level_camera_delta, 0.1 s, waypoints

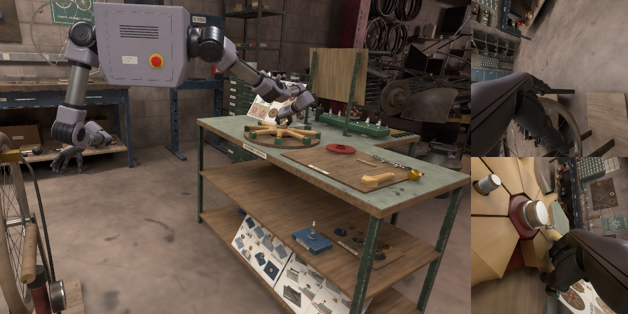R 296 384 1680, 13 80 58, -98 0 22, 19, tips 15 30 124, 22 64 125, 5 64 125, -12 43 56, -28 40 51. L -762 564 1304, 0 85 -52, 97 -12 -21, 96, tips 15 12 123, 26 -105 124, 5 -106 125, -16 -106 122, -40 -102 103. Base. Camera 1232, 1 33 94, 100 -4 0

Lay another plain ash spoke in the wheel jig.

R500502500500500500487t501503499i500498500m500499500r500500500l500499500 L500499500501500500500m500500500 B500500500
